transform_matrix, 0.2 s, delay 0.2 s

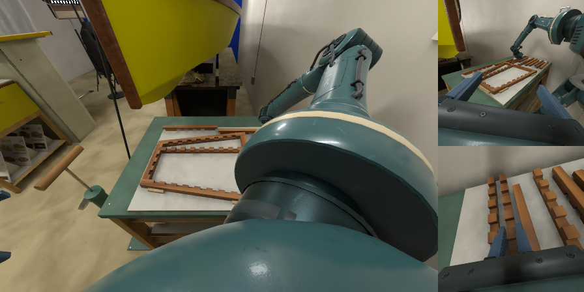R 107 -701 39, -62 -46 -63, -60 80 0, 19. L 446 97 216, -25 -97 -7, -94 26 -21, 110. Base. Head -53 43. Camera 79 -66 493, 44 -58 -69, -80 -60 0
right matrix: -0.505 -0.601 -0.619 0.107 -0.383 0.799 -0.463 -0.701 0.773 0.003 -0.634 0.039; gripper: 0.019
left matrix: -0.219 -0.944 -0.247 0.446 -0.014 0.256 -0.967 0.097 0.976 -0.208 -0.070 0.216; gripper: 0.110
base: 0.000 0.000 0.000
head: -0.926 0.758

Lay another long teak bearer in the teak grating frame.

right matrix: -0.499 -0.615 -0.610 0.109 -0.392 0.788 -0.474 -0.701 0.773 0.002 -0.634 0.065; gripper: 0.000
